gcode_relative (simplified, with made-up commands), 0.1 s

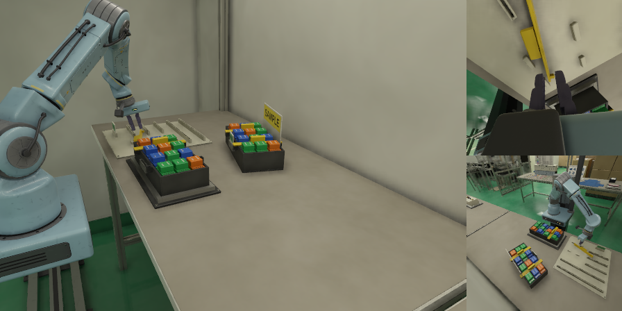R 411 446 68, 21 -6 -98, 93 -29 22, 16. Base. Camera 167 -788 441, 45 81 -38, 88 -48 1

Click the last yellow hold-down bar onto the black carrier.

G91 G1 X0.0 Y-0.1 Z-1.9
